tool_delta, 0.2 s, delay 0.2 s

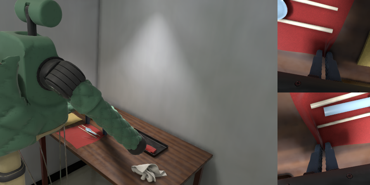R -171 943 1574, 0 100 -1, -75 0 66, 9. L -330 944 1718, 0 100 0, -75 0 66, 9. Base. Camera 957, 3 35 94, 100 -9 0

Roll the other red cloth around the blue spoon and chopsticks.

R500504501500500500491 L500496503500500500491 B500500500
